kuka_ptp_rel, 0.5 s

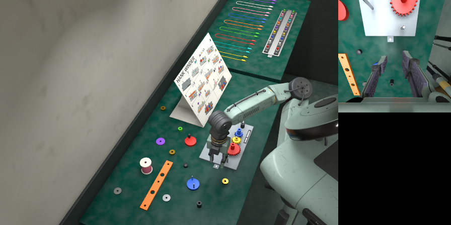R joints 61 109 -67 141 119 -89 -34, 490 75 113, 0 0 -100, -89 -46 0, 38. Torso joints 602. Base. Camera -140 713 1361, 57 -38 -73, -60 -80 -6

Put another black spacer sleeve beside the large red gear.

PTP_REL {A1 -25.20, A2 -1.22, A3 -3.57, A4 -0.87, A5 -3.46, A6 0.63, A7 23.41}
